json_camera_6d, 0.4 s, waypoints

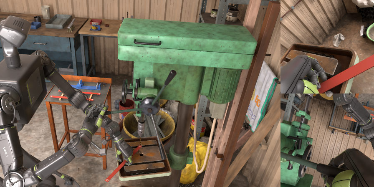R -160 64 1193, 46 -88 14, -12 9 99, 0, tips 17 56 119, 21 60 126, 5 39 120, -12 45 120, -27 50 109. L -96 406 1525, -10 88 47, -86 -32 41, 12, tips 18 -28 106, 18 -66 107, 7 -43 70, -10 -40 62, -22 -39 56. Base. Camera 1864, 4 -84 -54
{"right": {"position": [-0.160, 0.064, 1.193], "rotation": [0.879, 0.473, 0.060, -0.117, 0.091, 0.989], "gripper": 0.000, "thumb": [0.017, 0.056, 0.119], "index": [0.021, 0.060, 0.126], "middle": [0.005, 0.039, 0.120], "ring": [-0.012, 0.045, 0.120], "little": [-0.027, 0.050, 0.109]}, "left": {"position": [-0.096, 0.406, 1.525], "rotation": [-0.507, 0.360, -0.784, -0.856, -0.319, 0.407], "gripper": 0.012, "thumb": [0.018, -0.028, 0.106], "index": [0.018, -0.066, 0.107], "middle": [0.007, -0.043, 0.070], "ring": [-0.010, -0.040, 0.062], "little": [-0.022, -0.039, 0.056]}, "base": [0.000, 0.000, 0.000]}

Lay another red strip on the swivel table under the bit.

{"right": {"position": [-0.160, 0.109, 1.217], "rotation": [0.957, 0.282, -0.065, 0.030, 0.128, 0.991], "gripper": 0.000, "thumb": [0.026, 0.077, 0.105], "index": [0.020, 0.037, 0.115], "middle": [0.005, 0.038, 0.120], "ring": [-0.011, 0.042, 0.118], "little": [-0.028, 0.050, 0.109]}, "left": {"position": [-0.096, 0.407, 1.524], "rotation": [-0.507, 0.360, -0.783, -0.856, -0.320, 0.406], "gripper": 0.013, "thumb": [0.018, -0.028, 0.106], "index": [0.017, -0.066, 0.108], "middle": [0.007, -0.043, 0.069], "ring": [-0.010, -0.040, 0.062], "little": [-0.021, -0.039, 0.056]}, "base": [0.000, 0.000, 0.000]}
